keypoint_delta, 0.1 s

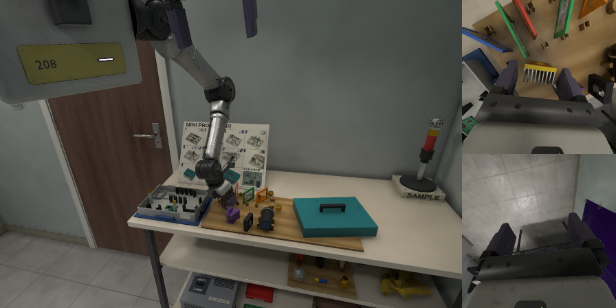R -21 -11 411, 13 99 8, 97 -11 -24, 94. L -40 578 854, 33 90 28, 65 0 -76, 70. Base. Camera 640, -2 41 91, 100 4 0

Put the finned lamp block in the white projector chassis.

R500500500 L503508503499499499499499499 B500500500
